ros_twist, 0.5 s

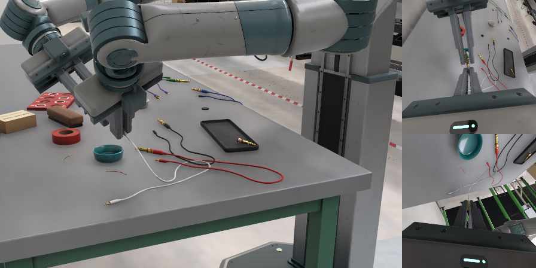R 708 179 122, -28 77 -58, -88 4 47, 14. L 700 213 105, -30 -64 -71, -91 -3 41, 7. Base. Camera 1084 1016 387, -54 -78 -32, -83 56 1

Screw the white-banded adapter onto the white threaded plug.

right_twist: {linear: {x: 0.000, y: 0.000, z: 0.001}, angular: {x: 0.57, y: -1.60, z: 1.21}}
right_gripper: {position: 0.014}
left_twist: {linear: {x: 0.000, y: 0.000, z: 0.000}, angular: {x: 0.00, y: 0.00, z: 0.00}}
left_gripper: {position: 0.000}
cmd_vel: {linear: {x: 0.000, y: 0.000}, angular: {z: 0.000}}
